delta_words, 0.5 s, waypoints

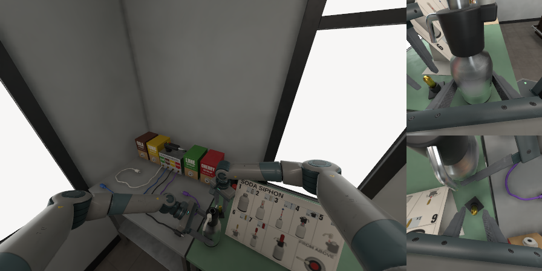R 95 698 461, 0 100 0, -66 0 75, 46. L 44 716 342, 84 50 -23, -26 0 -96, 85. Base. Camera 774, 0 49 87, 100 0 0

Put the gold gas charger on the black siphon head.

R down 20 tipaway 0 L right 0 tipaway 0 close 10 B500500500
